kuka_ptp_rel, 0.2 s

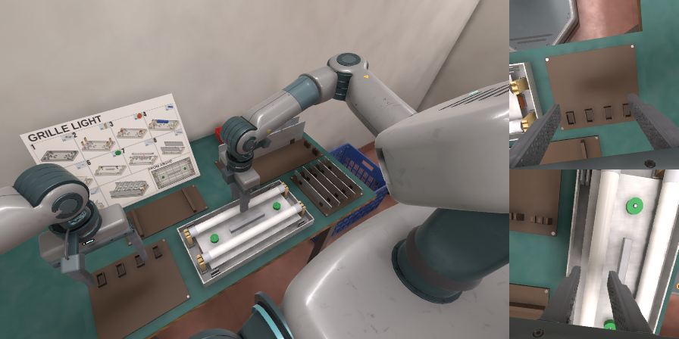R joints 94 17 -99 117 -90 81 9, 467 6 86, 0 1 -100, -100 -3 0, 40. L joints 128 70 -123 139 100 -82 -114, 395 345 165, 0 0 -100, -3 100 0, 100. Torso joints 609. Base. Camera 54 221 734, 57 -37 -73, -51 -86 3

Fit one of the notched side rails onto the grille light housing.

R: PTP_REL {A1 0.82, A2 2.47, A3 0.60, A4 -0.71, A5 1.20, A6 0.68, A7 -3.27}
R: GRIP(22.4)
L: PTP_REL {A1 -0.01, A2 -0.05, A3 0.01, A4 0.00, A5 0.01, A6 0.01, A7 0.04}
